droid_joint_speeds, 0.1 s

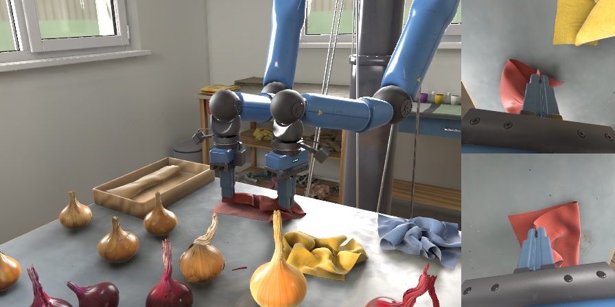R joints -9 15 89 0 -103 -94, 521 -149 42, 1 0 -100, -98 -22 -1, 2. L joints -25 20 83 0 -103 -78, 510 14 52, 0 0 -100, 97 -24 0, 2. Torso joints 656. Base. Camera 1262 435 452, -75 -58 -31, -60 80 -3

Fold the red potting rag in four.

[0.00, 0.01, -0.02, 0.00, 0.01, 0.00, 0.97, 0.01, 0.01, -0.03, 0.00, 0.03, -0.01, 0.97, 0.000, 0.000, 0.000, 0.00]
